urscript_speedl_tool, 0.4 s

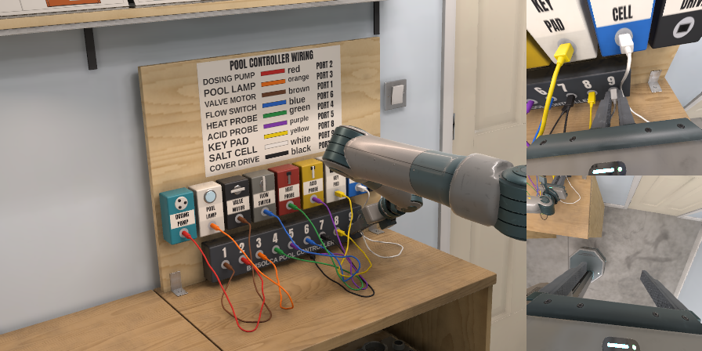R 766 223 1730, 0 100 0, 85 0 53, 128. L 228 726 1855, -43 59 68, 85 0 53, 14. Base. Camera 783, -2 29 96, 100 5 0

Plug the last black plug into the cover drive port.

speedl(in_tool([0.002, 0.001, 0.001, 0.00, 0.00, 0.00]), a=5) # right
rq_move(0) # right
speedl(in_tool([0.009, -0.001, -0.056, 0.00, 0.00, -0.01]), a=5) # left
rq_move(197) # left
set_base([0.000, 0.000, 0.000])
